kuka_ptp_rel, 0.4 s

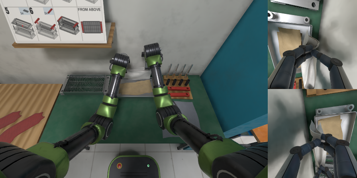R joints -13 34 87 -11 -73 -168, 733 -96 971, 18 -1 -98, -98 1 -18, 0, tips 0 13 137, 12 22 145, -12 17 144. L joints -17 28 92 -15 -66 -164, 716 67 947, 27 0 -96, 96 -1 27, 0, tips 0 5 141, 12 -7 144, -12 -6 145. Torso joints 578. Base. Head 0 55. Camera 107 0 1573, 57 0 -82, 0 -100 0

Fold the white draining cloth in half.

R: PTP_REL {A1 0.04, A2 -1.40, A3 -0.30, A4 -0.08, A5 1.68, A6 0.32}
L: PTP_REL {A1 0.01, A2 -0.73, A3 -1.42, A4 -0.28, A5 2.07, A6 0.64}
